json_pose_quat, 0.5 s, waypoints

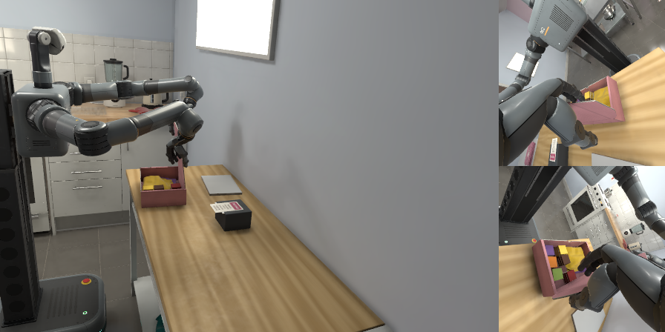R 539 -233 1009, 26 15 -95, -50 87 0, 49, tips 17 13 123, 26 79 125, 6 79 125, -15 79 121. L 615 96 1053, 11 -28 -95, 92 39 -1, 77, tips 17 -4 124, 27 -89 125, 6 -104 124, -16 -85 122. Base. Camera 253 -1598 1478, 38 87 -32, 92 -37 9
{"right": {"position": [0.539, -0.233, 1.009], "rotation": [0.146, -0.257, 0.955, 0.038], "gripper": 0.049, "thumb": [0.017, 0.013, 0.123], "index": [0.026, 0.079, 0.125], "middle": [0.006, 0.079, 0.125], "ring": [-0.015, 0.079, 0.121]}, "left": {"position": [0.615, 0.096, 1.053], "rotation": [0.127, 0.544, 0.825, -0.089], "gripper": 0.077, "thumb": [0.017, -0.004, 0.124], "index": [0.027, -0.089, 0.125], "middle": [0.006, -0.104, 0.124], "ring": [-0.016, -0.085, 0.122]}, "base": [0.000, 0.000, 0.000]}

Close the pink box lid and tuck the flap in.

{"right": {"rotation": [0.147, -0.255, 0.955, 0.038], "gripper": 0.048, "thumb": [0.018, 0.015, 0.124], "ring": [-0.015, 0.079, 0.122]}, "left": {"position": [0.608, 0.084, 1.051], "rotation": [0.126, 0.559, 0.815, -0.088], "gripper": 0.072, "thumb": [0.017, -0.009, 0.124], "index": [0.028, -0.091, 0.125], "ring": [-0.016, -0.082, 0.121]}}
